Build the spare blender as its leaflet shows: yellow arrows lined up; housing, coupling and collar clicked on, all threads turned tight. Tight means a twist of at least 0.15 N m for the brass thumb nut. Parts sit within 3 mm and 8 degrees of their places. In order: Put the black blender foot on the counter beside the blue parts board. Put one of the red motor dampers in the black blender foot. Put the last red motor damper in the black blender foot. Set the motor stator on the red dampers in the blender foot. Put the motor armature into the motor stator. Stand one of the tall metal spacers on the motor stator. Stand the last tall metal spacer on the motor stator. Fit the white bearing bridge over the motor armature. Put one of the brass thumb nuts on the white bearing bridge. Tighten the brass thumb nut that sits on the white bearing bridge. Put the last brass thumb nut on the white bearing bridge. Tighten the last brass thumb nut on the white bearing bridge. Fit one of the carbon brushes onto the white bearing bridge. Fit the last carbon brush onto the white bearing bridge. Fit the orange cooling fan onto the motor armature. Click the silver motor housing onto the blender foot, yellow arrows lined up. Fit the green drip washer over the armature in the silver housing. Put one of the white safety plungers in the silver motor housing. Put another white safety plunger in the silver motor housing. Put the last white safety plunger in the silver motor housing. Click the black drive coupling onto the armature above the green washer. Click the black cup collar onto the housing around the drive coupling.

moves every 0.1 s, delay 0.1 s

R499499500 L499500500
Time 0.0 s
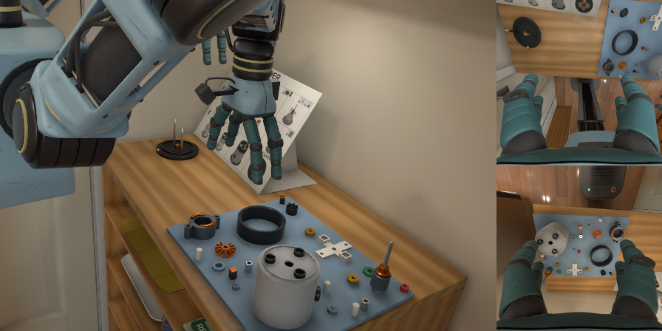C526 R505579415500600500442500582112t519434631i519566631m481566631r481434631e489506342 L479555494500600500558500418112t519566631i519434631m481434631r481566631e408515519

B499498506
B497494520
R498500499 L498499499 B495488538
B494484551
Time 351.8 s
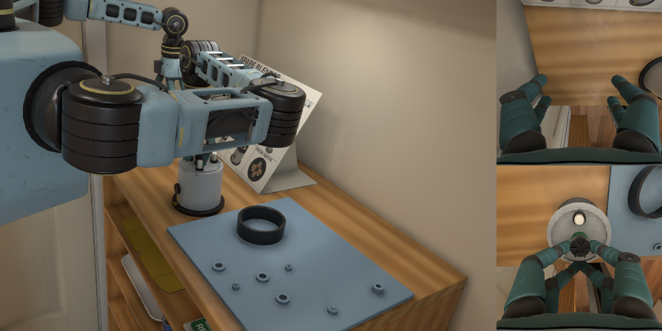C526 R480612484500600497550498413021t518483630i519520631m481506631r481496631e515560417 L457606548500600499552499414091t518553631i519446631m481447631r481553631e387542517

R499487498
R499485498
hold
hold
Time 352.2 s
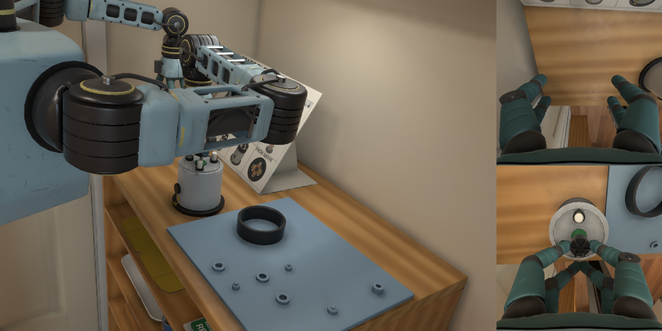C526 R480608484500600497550498413021t518483630i519520631m481506631r481496631e515559417 L458606548500600499552499414091t518553631i519446631m481447631r481553631e387542517

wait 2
R500499499
hold
R500501499
R500504499
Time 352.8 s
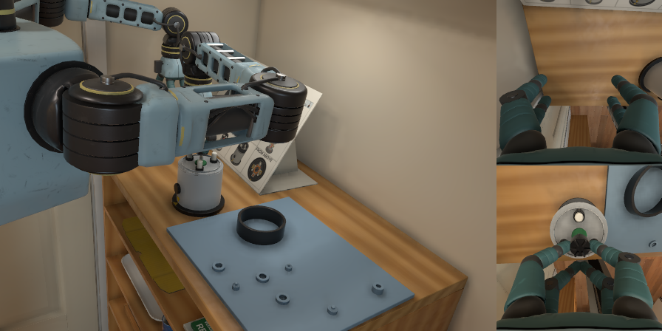C526 R480607484500600497550498413021t518483630i519520631m481506631r481496631e515558418 L458606548500600499551499414091t518553631i519446631m481447631r481553631e387542517

R501507499
R501508499
R501509499
R500510498
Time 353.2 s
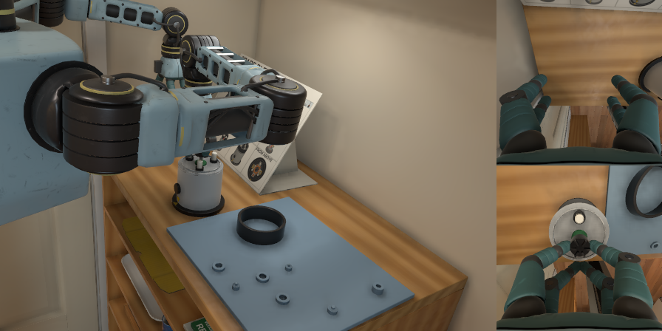C526 R480610484500600497550498413021t518483630i519520631m481506631r481496631e515559418 L458606548500600499552499414091t518553631i519446631m481447631r481553631e387542517

R500509498
hold
hold
hold
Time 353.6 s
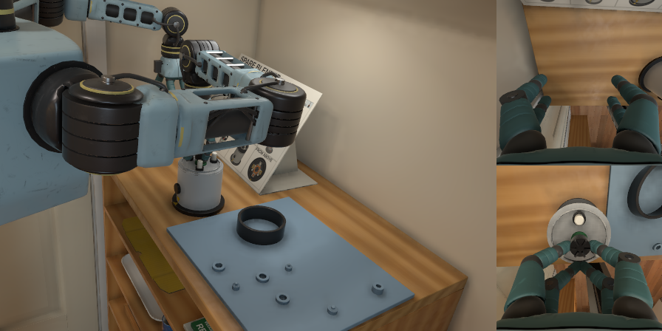C526 R480612484500600497550498413021t518483630i519520631m481506631r481496631e515560417 L457606548500600500552499414091t518553631i519446631m481447631r481553631e387542517

R500503499t500516494i500472486m500472483r500527482
Rt500524489i500460476m500462471r500537470
R500504499t500526487i500459474m500461468r500539467
Ri500459474
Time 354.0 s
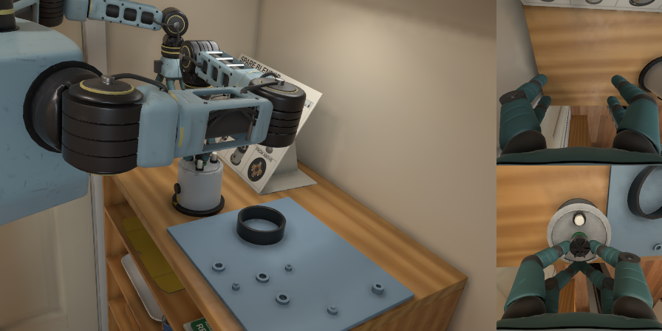C526 R480612485500600497550498413020t518483630i519519631m481506631r481496631e515560417 L457606548500600499552499414091t518553631i519446631m481447631r481553631e387542517

R499505498
R499505498
R500506498
R500508499
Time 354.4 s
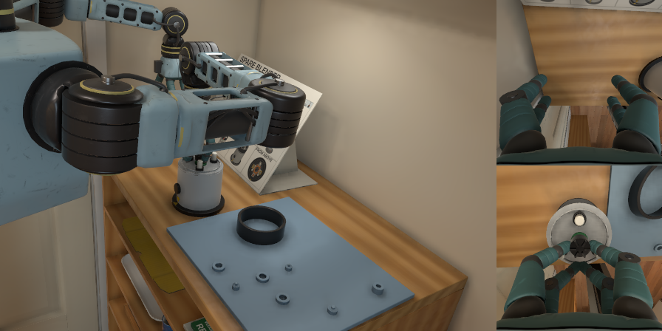C526 R480613484500600497550498413020t518483630i519519631m481506631r481496631e515560417 L457606548500600500551499414091t518553631i519446631m481447631r481553631e387542517

R500509499
R500510499
R500511498
R500512498499500501500
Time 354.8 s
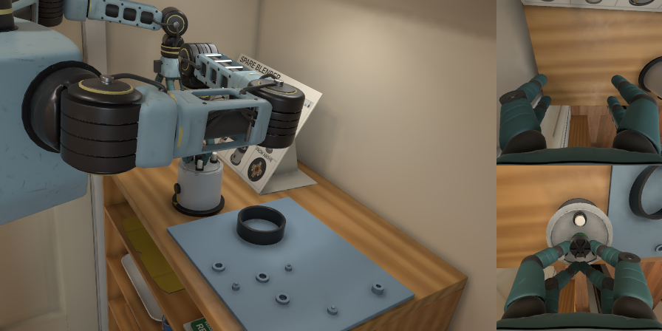C526 R480614484501600498550498413020t518484630i519519631m481506631r481496631e514561417 L457606548500600500552499414091t518553631i519446631m481447631r481553631e388542517

hold
R500509498
hold
hold
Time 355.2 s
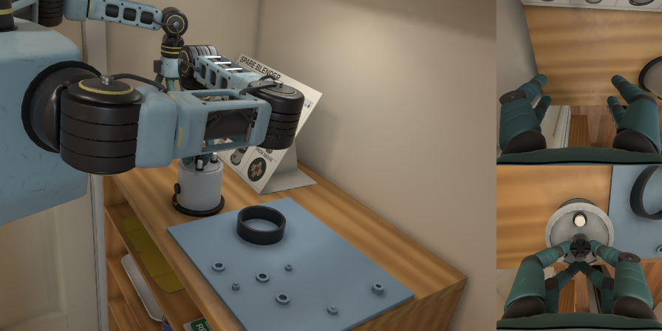C526 R480614484501600498550498413020t518484629i519519631m481506631r481496631e514561418 L457606548500600500552499414091t518553631i519446631m481447631r481553631e388542517

R501505498
R501502498
R500500498
R500497498
R499496498
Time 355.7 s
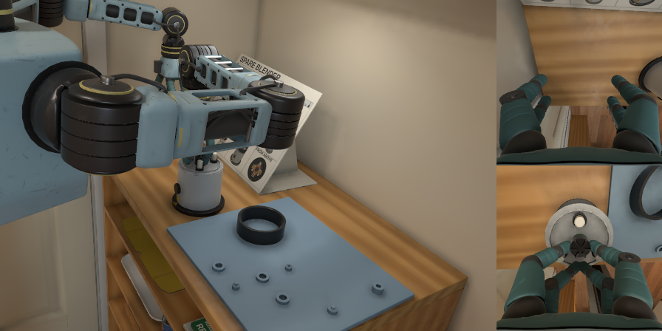C526 R480614485500600497550497413020t518484629i519520631m481506631r481496631e514561417 L458606548500600499552499414091t518553631i519446631m481447631r481553631e388542517

R499495498
hold
hold
hold
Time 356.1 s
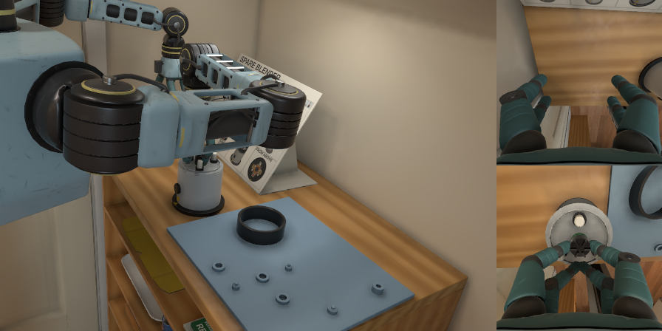C526 R480613484500600497550497413020t518483630i519519631m481506631r481496631e515561417 L458606548500600499552499414091t518553631i519446631m481447631r481553631e387542517

hold
Rt500514494i500477490m500478487r500523486
Rt500500499i500501500m500501500r500501500
R500494498t500498500i500502500m500502500r500498500
R501489497t500496500i500504500m500504500r500496500
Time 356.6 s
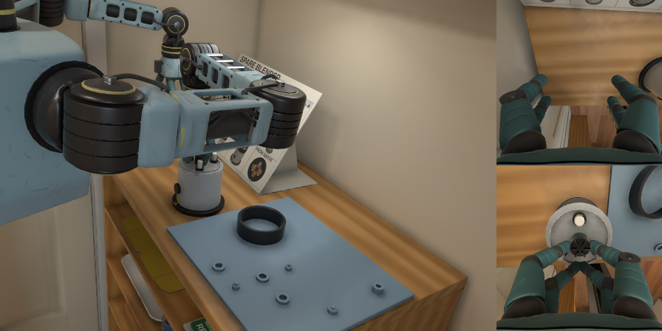C526 R480613484500600497550497413023t518482630i519521631m481508632r481495632e515560417 L458606548500600499552499414091t518553631i519446631m481447631r481553631e387542517

R503482495t500490500i500509499m500514499r500485499
R508477492t500475500i500522499m500529499r500468499
R519479485t500467501i500531500m500538500r500459500
R531484478t500463501i500533501m500542500r500456499
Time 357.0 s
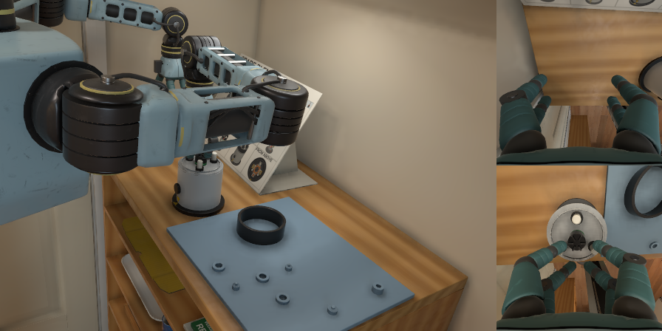C526 R481608483500600497550498413043t518471630i519530631m481520632r481482632e515558416 L457606548500600499552499414091t518553631i519446631m481447631r481553631e387542517

R544493469501501500500t500476500i500526500m500534499r500465499
R552501463
R554510461501501500500
R551518463t500499500e517504454
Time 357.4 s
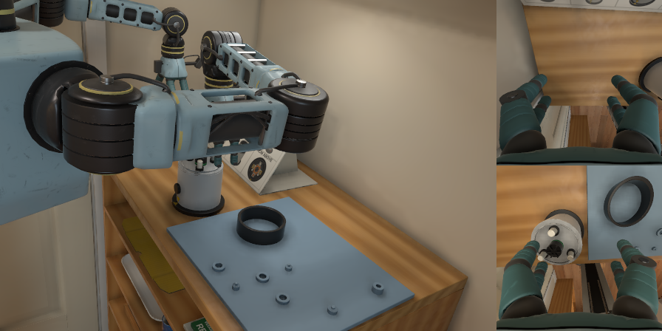C526 R496605474500600499549499413112t518435631i519565631m481563631r481436632e524558402 L458606548500600499552499414091t518553631i519446631m481447631r481553631e387542517

R547529466500501500500m500502500
R544538468501501499500
R540542472501502499500
R534543475
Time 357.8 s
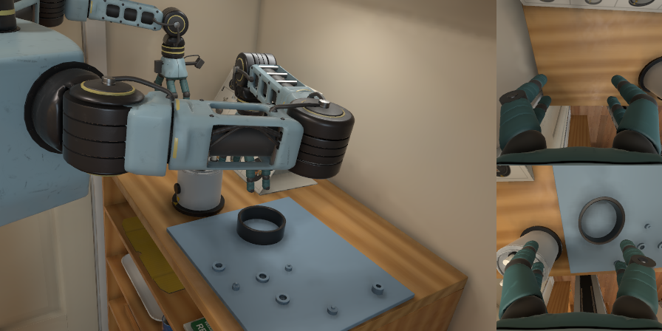C526 R512615464499600499548500412112t518434631i519566631m481566631r481434631e529561388 L458606548500600499552499414091t518553631i519446631m481447631r481553631e387542517

R526537481
R517530486
R509519492
hold
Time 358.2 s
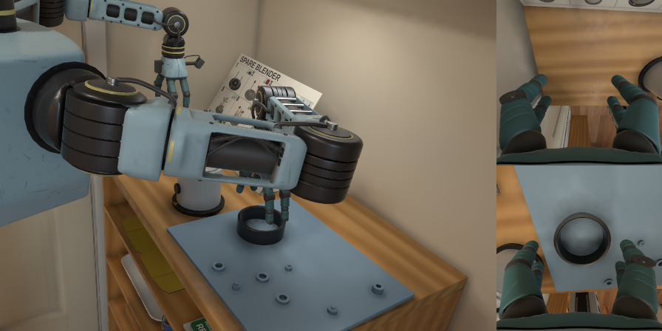C526 R520626459500600500547500412112t518434631i519566631m481566631r481434631e529564383 L458606548500600500552499414091t518553631i519446631m481447631r481553631e387542517

hold
hold
hold
hold
hold
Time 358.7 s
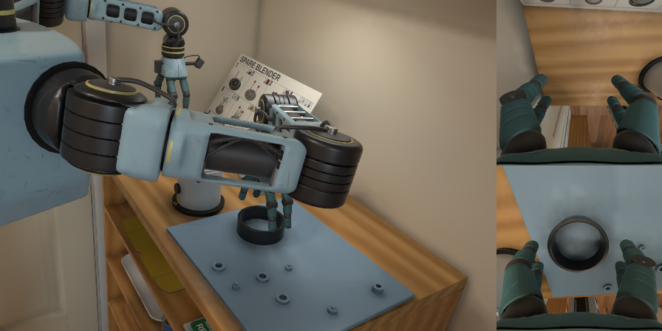C526 R522628458500600500547500412112t518434631i519566631m481566631r481434631e529565383 L458606548500600500552500414091t518553631i519446631m481447631r481553631e387542517

R499499500
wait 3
R498506500
R498514500501500500500
R498520499
R499522499
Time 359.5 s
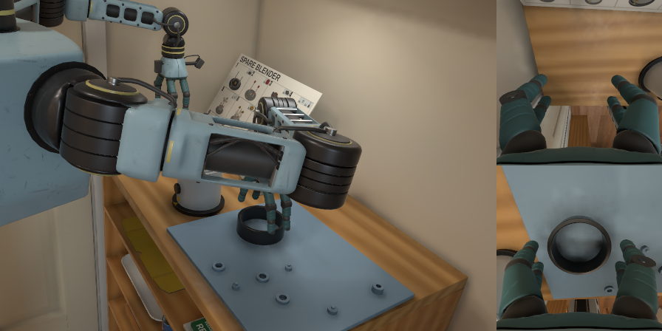C526 R521631459500600500547500412112t518434631i519566631m481566631r481434631e529565383 L458606548500600500552499414091t518553631i519446631m481447631r481553631e387542517

R499518499
R499513499
hold
hold
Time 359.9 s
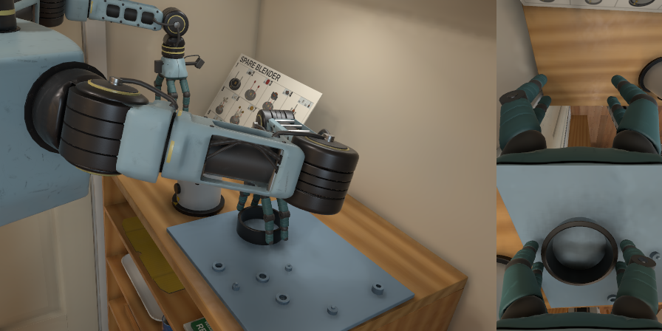C526 R521637459500600500547500412112t518434631i519566631m481566631r481434631e529568383 L458606548500600500552500414091t518553631i519446631m481447631r481553631e387542517

hold
hold
Rt500505500i500495500m500495500r500505500
hold
Rt500505500i500495500
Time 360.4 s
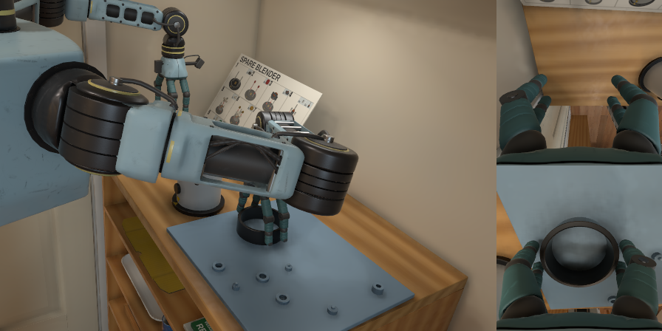C526 R521637459500600500547500412108t518438631i519562631m481563632r481437631e529568383 L458606548500600500552499414091t518553631i519446631m481447631r481553631e387542517

Rt500504500i500496500m500496500r500504500
Rt500504500i500495500m500496500r500504500
Rt500504500m500496500r500504500
Rt501500500i500501500m500496500r500504500
Rt500501500i500498500m500499500r500501500
Rt500514502i500478503m500480503r500520503
Rt500528501i500457500m500459500r500540500
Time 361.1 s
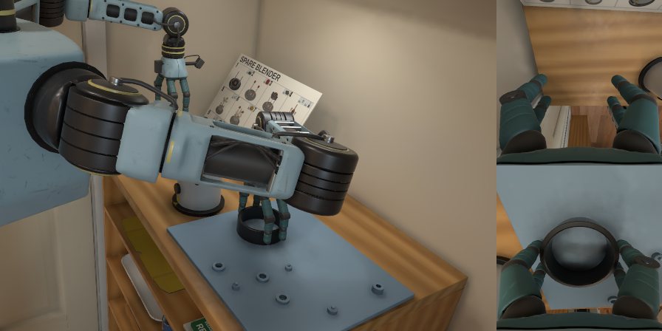C526 R521637459500600500547500412100t519442631i519559631m481558631r481442631e529568383 L458606548500600500552499414091t518553631i519446631m481447631r481553631e387542517

Rt500537499i500445494m500445494r500555494
Ri500446493r500554493
Ri500446493m500446493
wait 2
R496490502
R492479505
R483463512
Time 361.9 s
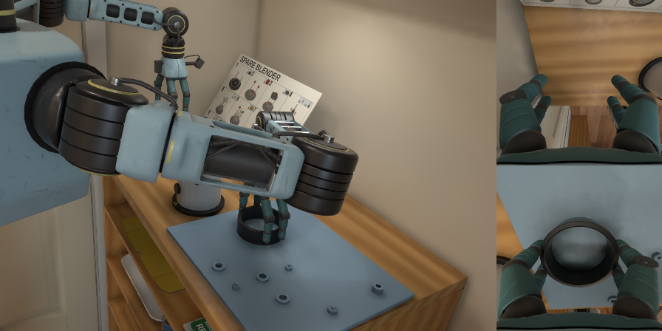C526 R521637459500600500547500412094t519446631i519556632m481555632r481445632e529568383 L458606548500600500552500414091t518553631i519446631m481447631r481553631e387542517

R476452519
R469446524500499500500
R467446526
R466451526
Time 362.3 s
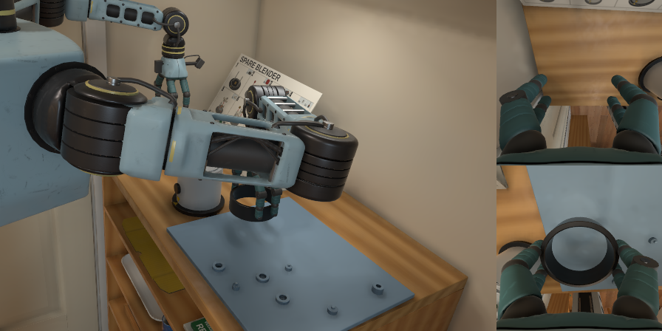C526 R513621465500600501547501412094t519446631i519556632m481555632r481445632e528563391 L458606548500600500552500414091t518553631i519446631m481447631r481553631e387542517

R466457526499499500500
R462463529
R458467533500499500500
R455475535
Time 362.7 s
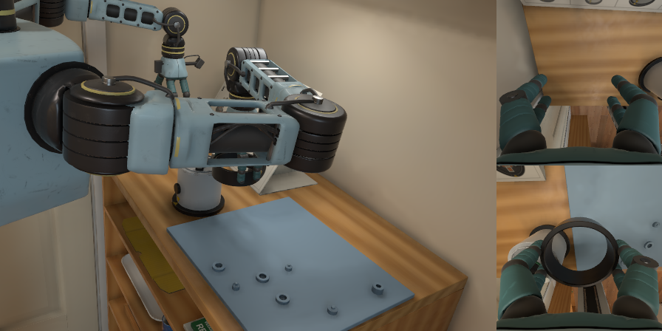C526 R503609472500600500548500412094t519446631i519556632m481555632r481445632e525559399 L458606548500600500552500414091t518553631i519446631m481447631r481553631e387542517

R455484535500499500500
R462493529
R471498521
R482501512
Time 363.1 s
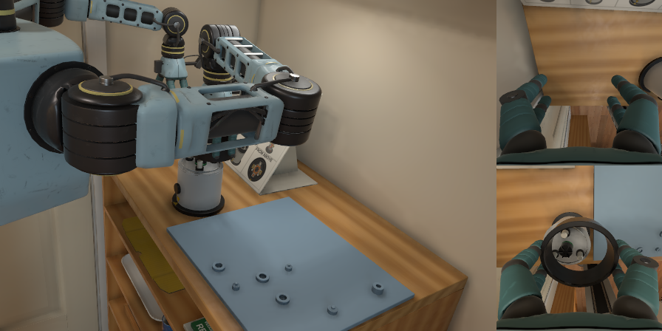C526 R489602483500600499549499413094t519446631i519556632m481555632r481445632e518556413 L457606548500600500552499414091t518553631i519446631m481447631r481553631e387542517

hold
hold
hold
hold
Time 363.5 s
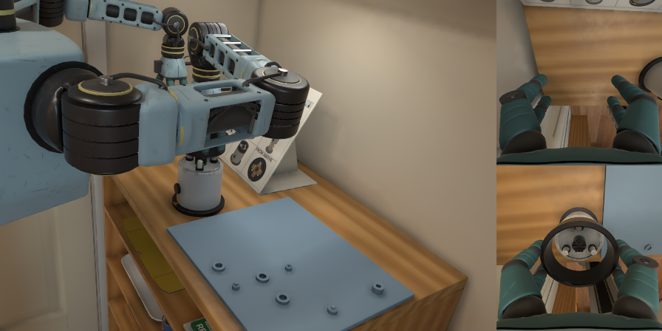C526 R484603487500600500549499413094t519446631i519556632m481555632r481445632e515556417 L458606548500600500551499414091t518553631i519446631m481447631r481553631e387542517

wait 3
R501499498
hold
hold
Rm501447493
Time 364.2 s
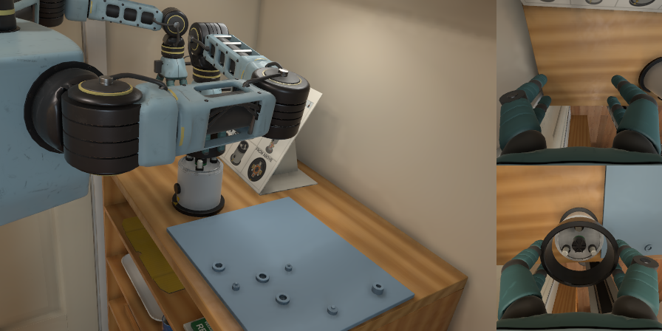C526 R484603487500600500549500413094t519446631i519556632m481555632r481445632e515556417 L458606548500600499552499414091t518553631i519446631m481447631r481553631e387542517

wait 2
R499502498
R499505498
R499508498
R499509499
R499510499
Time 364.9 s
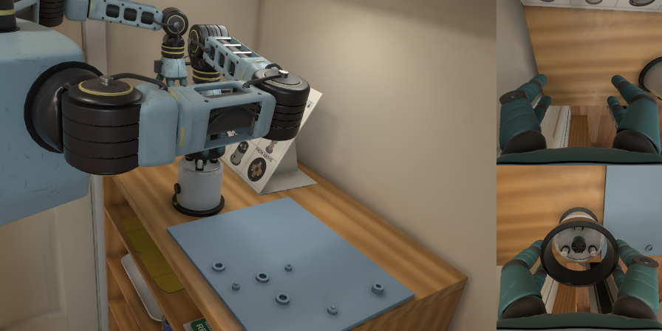C526 R484604486500600500549500413094t519446631i519556632m481555632r481445632e515557417 L458606548500600499552499414091t518553631i519446631m481447631r481553631e387542517

R500512499501500501500
R500514499
R500514498
R500513498
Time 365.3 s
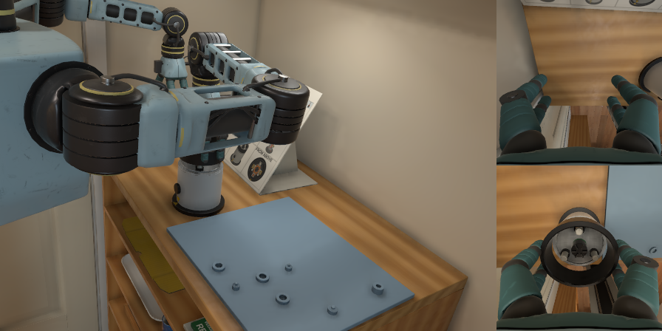C526 R484609487499600500549500413094t519446631i519556632m481555632r481445632e516559416 L458606548500600499551499414091t518553631i519446631m481447631r481553631e387542517

R499511498
R499510499
R500509498
R500509499
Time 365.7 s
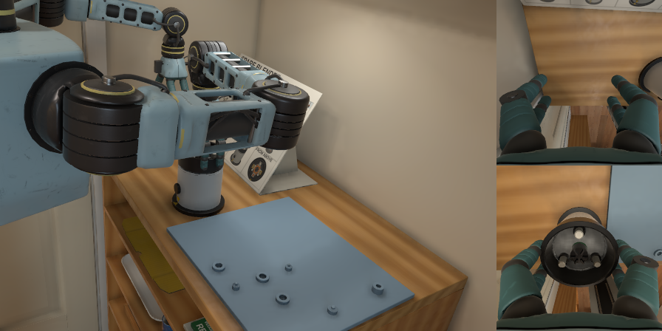C526 R484612486499600500549501413094t519446631i519556632m481555632r481445632e516560416 L458606548500600499552499414091t518553631i519446631m481447631r481553631e387542517

R500511499
Rt499535499i501446493m501448494r501552494
hold
R500507499
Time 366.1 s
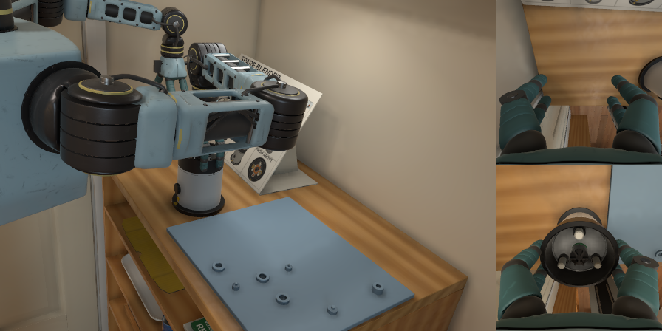C526 R484613486500600501549501413094t519446631i519556632m481555632r481445632e515561416 L457606548500600500552499414091t518553631i519446631m481447631r481553631e388542517

R500504499
R500502499
R500499499
R500497498
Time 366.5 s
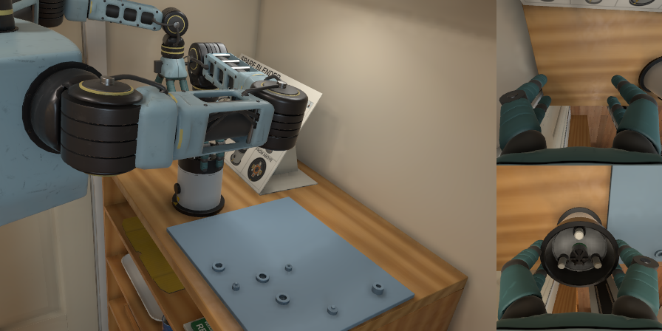C526 R484613487499600500549501413094t519446631i519556632m481555632r481445632e515561416 L458606548500600499551499414091t518553631i519446631m481447631r481553631e388542517

R500496498
hold
hold
hold
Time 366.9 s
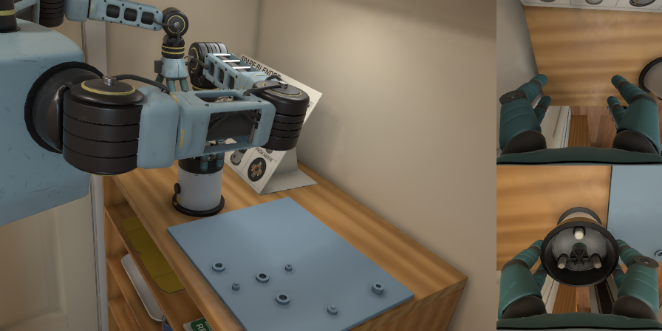C526 R484613486499600500549501413095t519445631i519556631m481556632r481445632e516561416 L458606548500600499552499414091t518553631i519446631m481447631r481553631e387542517

Rt500517501i500472501m500472501r500527501
Rt500501500i500501500m500501500r500501500
R500494498t500498500i500502500m500502500r500498500
R500490498t500496500i500504500m500504500r500496500
R499480496t500492500i500507500m500507500r500493500
R499473493t499491500i500507500m500508500r500492500
R497469485t499495500i500504500m500504500r500495500
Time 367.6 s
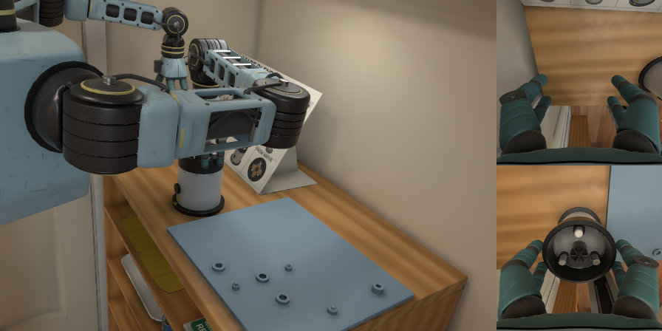C526 R484609486499600500549501413108t519438631i519563631m481562632r481439632e516558416 L457606548500600500552499414091t518553631i519446631m481447631r481553631e387542517

R494468475e510485487
R491470461i500499500e514487478
R488471450e516488472
R487474447e515490471
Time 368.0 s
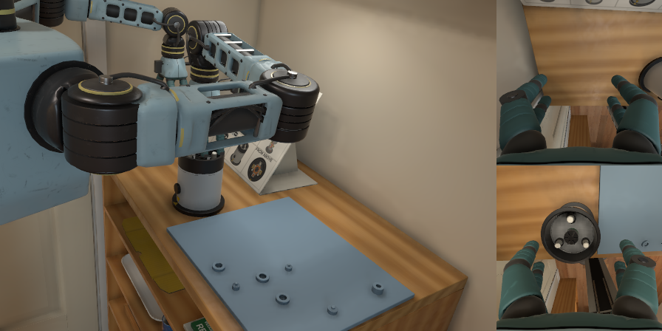C526 R483600480499600501549501413112t518435631i519565631m481565632r481435632e519555412 L458606548500600499551499414091t518553631i519446631m481447631r481553631e387542517

R488477450
R490481459
R493486469
R495492481
